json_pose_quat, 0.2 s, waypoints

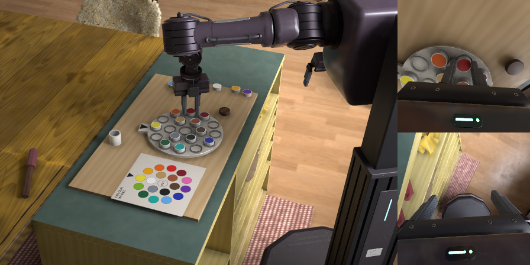R 376 -25 86, 27 1 -96, 1 -100 -1, 110. L 344 439 45, 0 0 -100, 3 -100 0, 30. Base. Camera -1139 719 1100, 78 -16 -61, -19 -98 2
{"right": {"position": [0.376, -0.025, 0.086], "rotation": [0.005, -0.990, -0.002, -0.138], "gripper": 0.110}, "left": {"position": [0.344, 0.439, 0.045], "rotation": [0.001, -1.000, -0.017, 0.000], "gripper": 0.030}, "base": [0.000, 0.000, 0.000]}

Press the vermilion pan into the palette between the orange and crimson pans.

{"right": {"position": [0.376, -0.024, 0.086]}, "left": {"position": [0.344, 0.439, 0.044], "rotation": [0.001, -1.000, -0.016, 0.001], "gripper": 0.045}}
